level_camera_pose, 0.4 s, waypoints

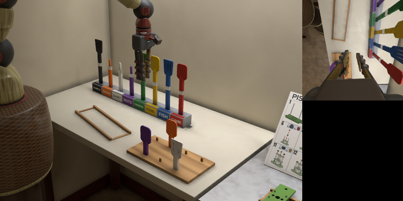R -31 619 1618, 0 100 0, 67 0 74, 26. Base. Camera 889, 0 42 91, 100 0 0
R492655655500600500567500574026 B500500500

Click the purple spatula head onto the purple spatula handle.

R494670618500600500568500574026
